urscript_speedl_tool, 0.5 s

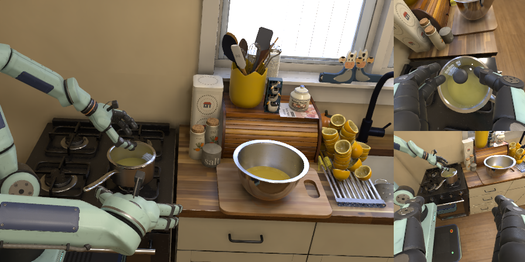R -93 678 802, 1 53 85, 97 21 -14, 152, tips 0 -92 177, 15 90 178, -15 90 178. L -190 866 1390, 68 70 20, 11 17 -98, 69, tips 0 44 177, 15 -52 178, -15 -44 178. Camera 1060, 3 51 86, 100 -6 0

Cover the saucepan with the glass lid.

speedl(in_tool([0.000, 0.000, 0.000, 0.00, 0.00, 0.00]), a=5) # right
rq_move(0) # right
set_thumb([0.000, 0.000, 0.000]) # right
set_index([0.000, 0.000, 0.000]) # right
set_middle([0.000, 0.000, 0.000]) # right
speedl(in_tool([0.051, -0.012, -0.144, 0.05, 0.18, -0.01]), a=5) # left
rq_move(96) # left
set_thumb([0.000, 0.018, 0.000]) # left
set_index([0.000, -0.013, 0.000]) # left
set_middle([0.000, -0.014, 0.001]) # left
